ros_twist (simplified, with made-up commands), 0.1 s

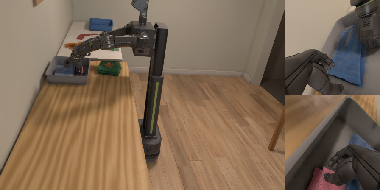R 544 -44 24, -3 -28 -96, 12 95 -28, 18, tips 13 24 105, 17 54 105, 3 55 105, -10 56 103, -23 57 92. L 603 136 132, 3 -3 -100, -77 64 -4, 44, tips 13 -11 104, 18 -68 105, 3 -68 105, -11 -68 102, -24 -70 92. Base. Camera 336 2164 964, -14 -88 -46, -99 11 10

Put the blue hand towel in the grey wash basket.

right_twist: {linear: {x: -0.002, y: -0.004, z: -0.006}, angular: {x: 0.00, y: 0.00, z: 0.00}}
right_gripper: {position: 0.019}
right_thumb: {thumb_x: 0.000, thumb_y: 0.000, thumb_z: 0.000}
right_index: {index_x: 0.000, index_y: 0.000, index_z: 0.000}
right_middle: {middle_x: 0.000, middle_y: 0.000, middle_z: 0.000}
right_ring: {ring_x: 0.000, ring_y: 0.000, ring_z: 0.000}
right_little: {little_x: 0.000, little_y: 0.000, little_z: 0.000}
left_twist: {linear: {x: 0.000, y: 0.000, z: 0.000}, angular: {x: 0.00, y: 0.00, z: 0.00}}
left_gripper: {position: 0.045}
left_thumb: {thumb_x: 0.000, thumb_y: 0.000, thumb_z: 0.000}
left_index: {index_x: 0.000, index_y: 0.000, index_z: 0.000}
left_middle: {middle_x: 0.000, middle_y: 0.000, middle_z: 0.000}
left_ring: {ring_x: 0.000, ring_y: 0.000, ring_z: 0.000}
left_little: {little_x: 0.000, little_y: 0.000, little_z: 0.000}
cmd_vel: {linear: {x: 0.000, y: 0.000}, angular: {z: 0.00}}
